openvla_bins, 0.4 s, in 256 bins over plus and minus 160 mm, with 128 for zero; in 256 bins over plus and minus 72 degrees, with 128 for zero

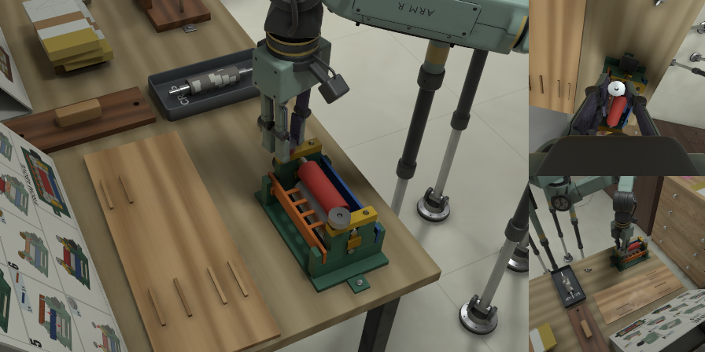R 30 -51 903, -2 70 72, 75 -46 48, 26. Camera 1514, 2 -70 -72

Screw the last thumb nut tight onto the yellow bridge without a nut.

128 128 128 126 186 188 44
